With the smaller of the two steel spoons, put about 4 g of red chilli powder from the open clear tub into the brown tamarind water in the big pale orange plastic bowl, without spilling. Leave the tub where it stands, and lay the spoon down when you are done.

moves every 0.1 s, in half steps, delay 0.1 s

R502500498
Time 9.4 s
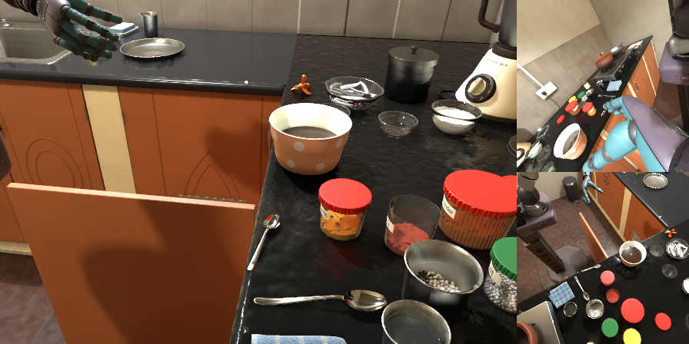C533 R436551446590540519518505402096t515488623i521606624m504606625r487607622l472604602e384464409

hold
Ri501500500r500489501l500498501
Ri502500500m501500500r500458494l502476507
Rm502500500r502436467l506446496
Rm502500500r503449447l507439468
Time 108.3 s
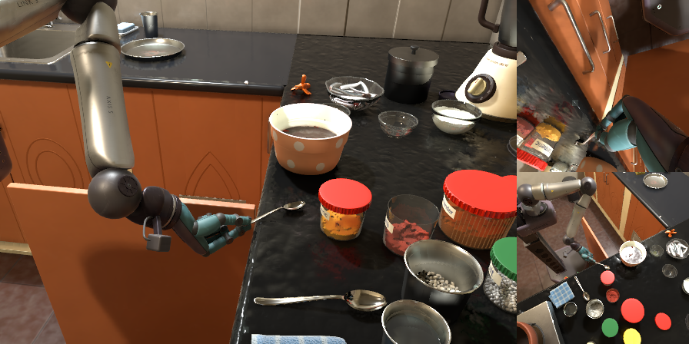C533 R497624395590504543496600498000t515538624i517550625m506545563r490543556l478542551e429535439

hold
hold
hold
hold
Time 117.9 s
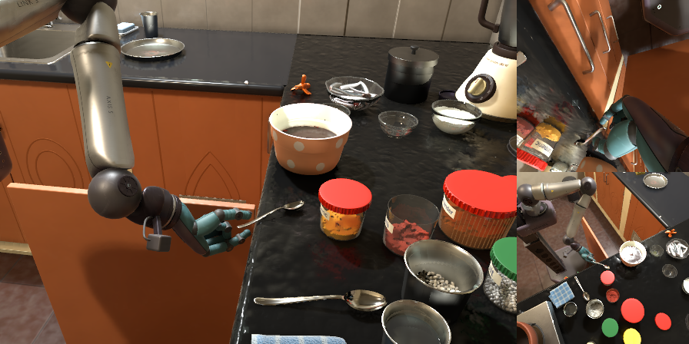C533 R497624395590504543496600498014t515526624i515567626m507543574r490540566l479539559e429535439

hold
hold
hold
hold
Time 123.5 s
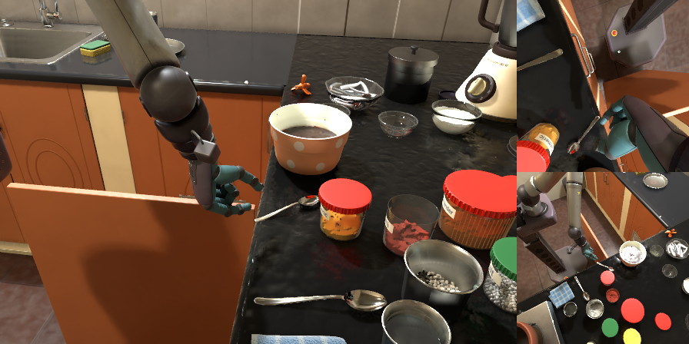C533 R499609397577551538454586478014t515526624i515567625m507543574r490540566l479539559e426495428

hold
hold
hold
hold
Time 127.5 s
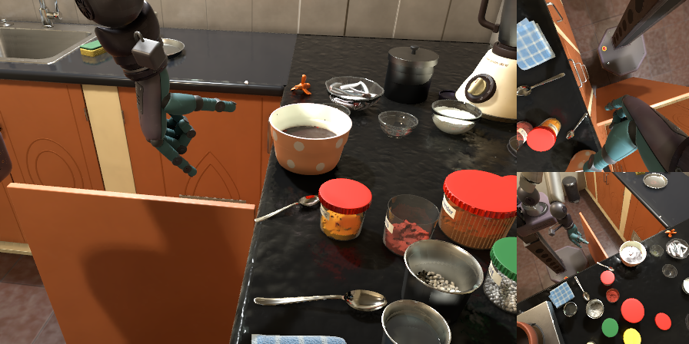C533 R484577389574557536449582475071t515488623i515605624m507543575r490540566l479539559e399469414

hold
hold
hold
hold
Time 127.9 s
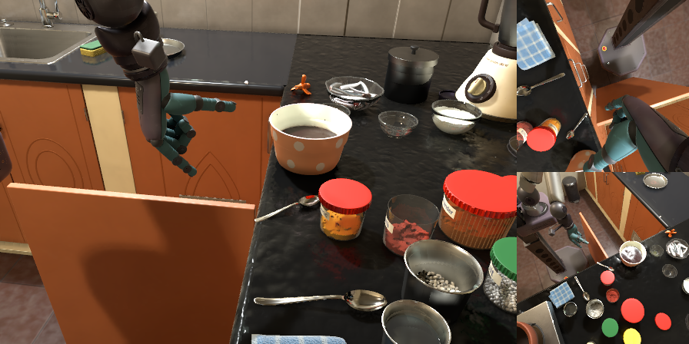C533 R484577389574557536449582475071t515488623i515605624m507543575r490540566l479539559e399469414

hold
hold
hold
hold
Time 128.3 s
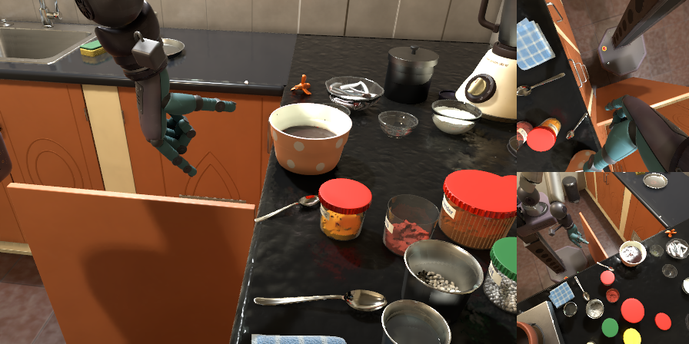C533 R484577389574557536449582475071t515488623i515605624m507543575r490540566l479539559e399469414

hold
hold
hold
hold
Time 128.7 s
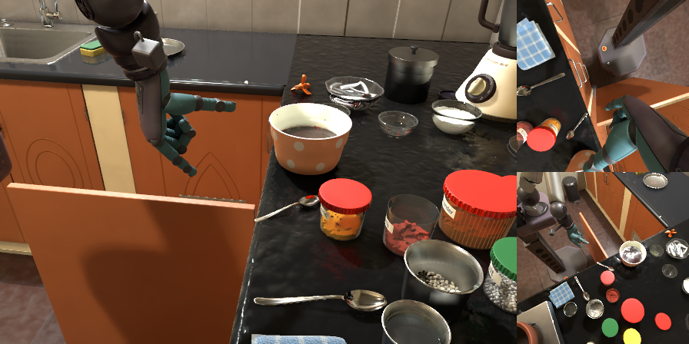C533 R484577389574557536449582475071t515488623i515605624m507543575r490540566l479539559e399469414

hold
hold
hold
hold
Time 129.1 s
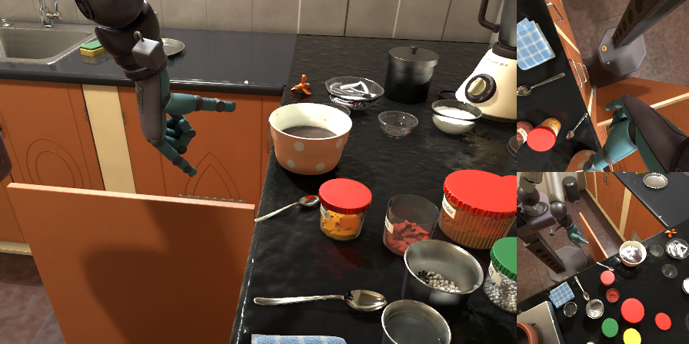C533 R484577389574557536449582475071t515488623i515605624m507543575r490540566l479539559e399469414

hold
hold
hold
hold
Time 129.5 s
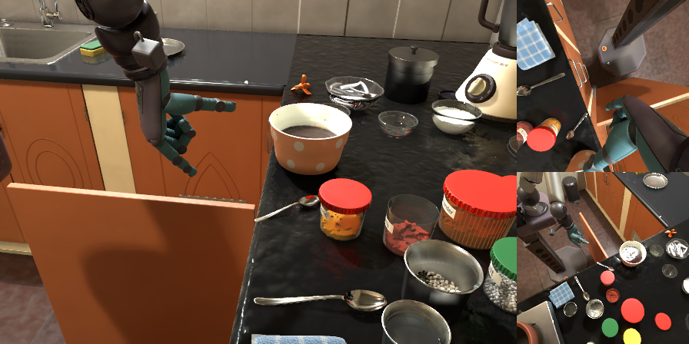C533 R484577389574557536449582475071t515488623i515605624m507543575r490540566l479539559e399469414

hold
hold
hold
hold
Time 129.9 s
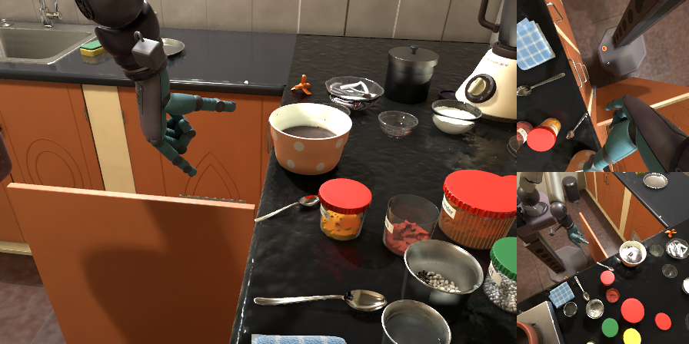C533 R484577389574557536449582475071t515488623i515605624m507543575r490540566l479539559e399469414

hold
hold
hold
hold
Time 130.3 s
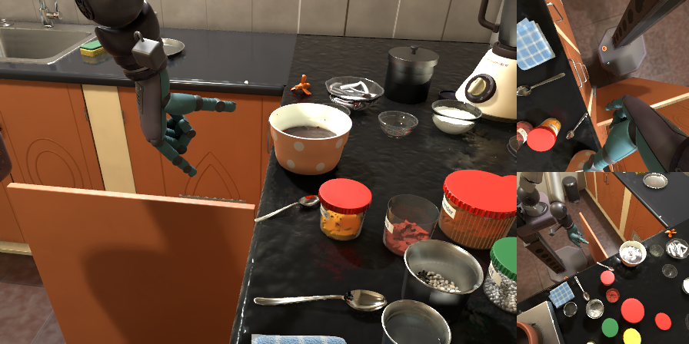C533 R484577389574557536449582475071t515488623i515605624m507543575r490540566l479539559e399469414

hold
hold
hold
hold
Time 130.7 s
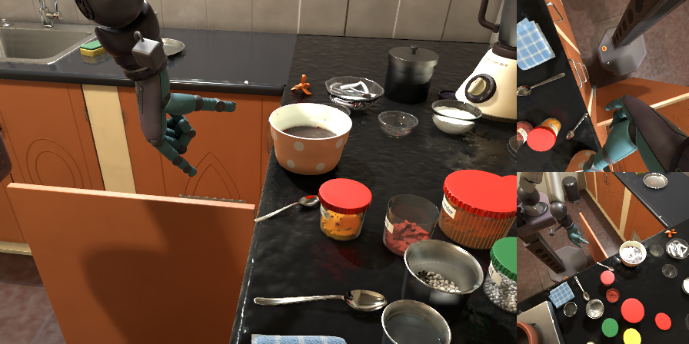C533 R484577389574557536449582475071t515488623i515605624m507543575r490540566l479539559e399469414

hold
hold
hold
hold
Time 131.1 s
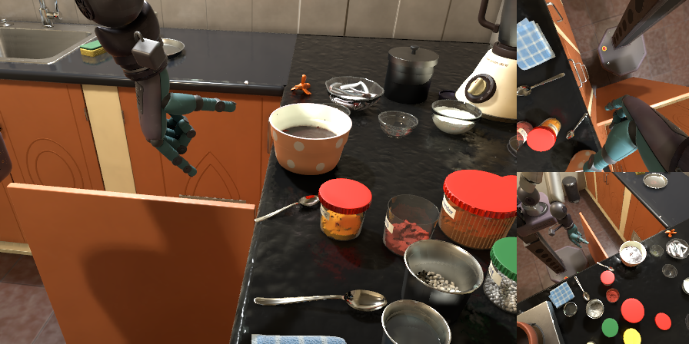C533 R484577389574557536449582475071t515488623i515605624m507543575r490540566l479539559e399469414

hold
hold
hold
hold
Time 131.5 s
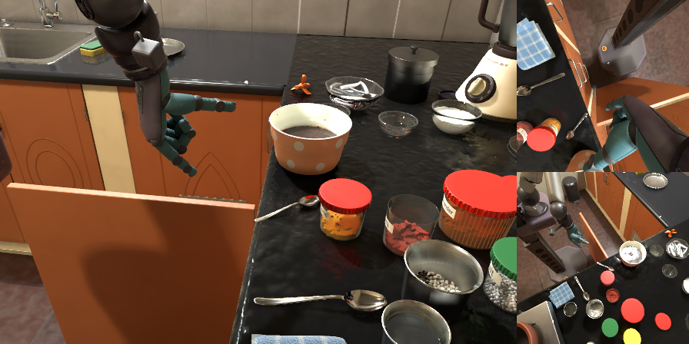C533 R484577389574557536449582475071t515488623i515605624m507543575r490540566l479539559e399469414

hold
hold
hold
hold
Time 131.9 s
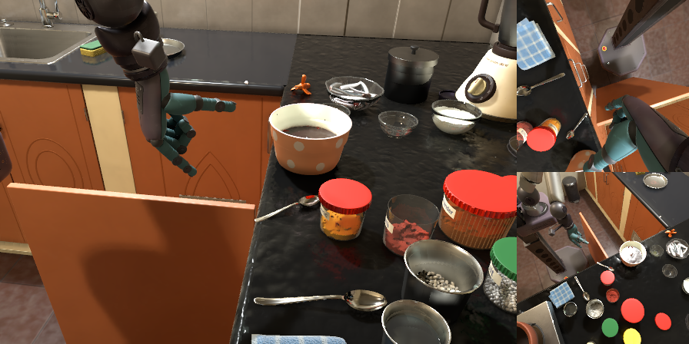C533 R484577389574557536449582475071t515488623i515605624m507543575r490540566l479539559e399469414

done
